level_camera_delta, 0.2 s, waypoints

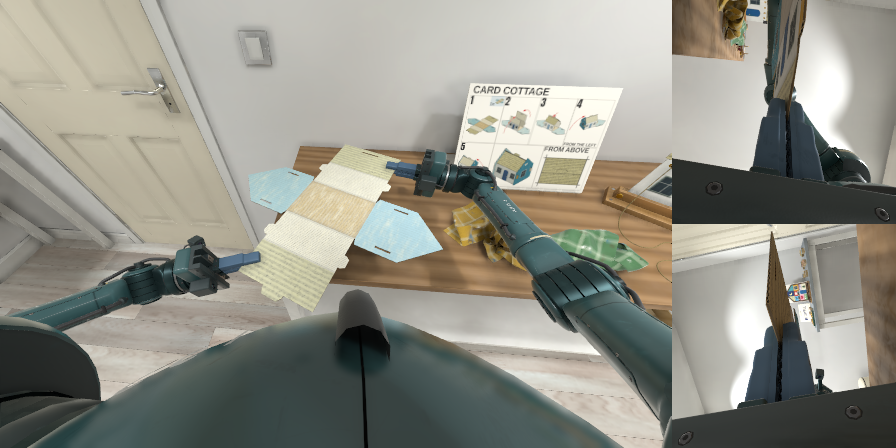R 141 371 509, -95 0 32, 2 100 4, 1. L -157 392 246, 97 -10 20, -8 -99 -13, 1. Base. Head 4 49. Camera 524, 0 76 65, 100 0 0

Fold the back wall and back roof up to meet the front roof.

R499494500507500496499 L500493499491500505499 B500500500
